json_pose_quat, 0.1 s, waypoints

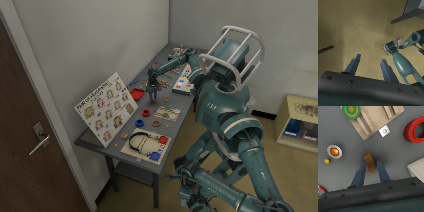R 289 -490 43, 1 0 -100, 83 56 1, 33. L 303 298 66, 1 0 -100, -59 -81 0, 57. Base. Camera 518 716 950, -17 -76 -62, -97 22 0
{"right": {"position": [0.289, -0.490, 0.043], "rotation": [0.004, 0.467, 0.884, 0.002], "gripper": 0.033}, "left": {"position": [0.303, 0.298, 0.066], "rotation": [0.000, -0.951, 0.308, -0.006], "gripper": 0.057}, "base": [0.000, 0.000, 0.000]}

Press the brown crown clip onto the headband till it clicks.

{"right": {"position": [0.289, -0.490, 0.037], "rotation": [0.003, 0.461, 0.887, 0.005]}}
